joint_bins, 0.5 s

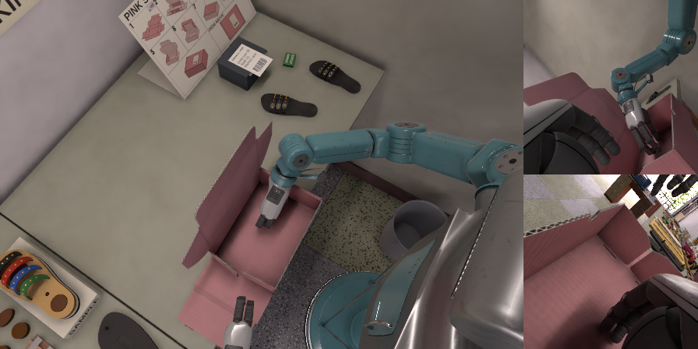R joints 47 23 -48 91 68 -73 -50, 470 -47 818, 9 2 -100, -4 100 2, 34, tips 15 22 124, 21 72 125, 4 70 125. L joints -3 38 14 127 97 -67 -49, 377 209 943, 22 -49 -84, -37 75 -54, 39, tips 15 -20 124, 21 -74 125, 4 -74 126. Torso joints 286. Base. Camera 318 219 1818, 22 -32 -92, -85 -53 -1

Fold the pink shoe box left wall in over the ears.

128 128 128 128 128 128 128 50 128 130 128 129 127 128 128 128 128 92 97 171 58 179 100 18 104 128 128 128 128 128 128 128 128 128 128 128 128 128
